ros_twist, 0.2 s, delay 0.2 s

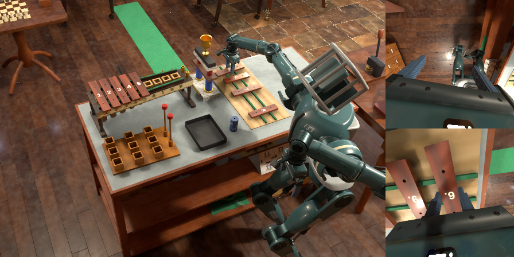R 204 -794 27, 1 0 -100, 32 -95 0, 39. L 292 297 358, 0 0 -100, 0 -100 0, 110. Base. Camera 843 1149 1577, -15 -69 -71, -98 19 2

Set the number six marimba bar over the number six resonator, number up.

right_twist: {linear: {x: 0.000, y: -0.003, z: 0.231}, angular: {x: 0.00, y: 0.00, z: 0.00}}
right_gripper: {position: 0.000}
left_twist: {linear: {x: 0.000, y: 0.000, z: 0.000}, angular: {x: 0.00, y: 0.00, z: 0.00}}
left_gripper: {position: 0.110}
cmd_vel: {linear: {x: 0.000, y: 0.000}, angular: {z: 0.00}}
